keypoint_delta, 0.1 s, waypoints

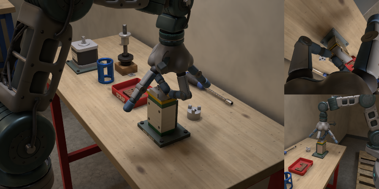R 67 457 776, 0 100 0, -49 0 87, 10, tips 0 -14 127, 121 0 141, 0 14 127, -121 0 141. Camera 1396, 0 50 87, 100 1 0

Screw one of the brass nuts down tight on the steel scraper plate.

R500500499505500520494500481t500506500i503500497m500495500r498500498
